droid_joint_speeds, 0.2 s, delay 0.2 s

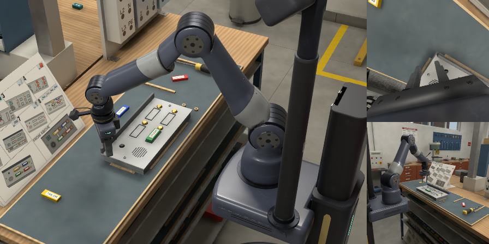R joints -21 40 81 0 59 -26, 511 178 93, 0 0 -100, 74 -68 0, 37. Torso joints 542. Base. Camera -330 1218 1293, 37 -67 -64, -88 -47 -2

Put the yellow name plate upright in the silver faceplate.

[-0.26, 0.44, -0.78, 0.03, 0.31, 1.26, 0.67, 0.000, 0.000, 0.000, 0.00]
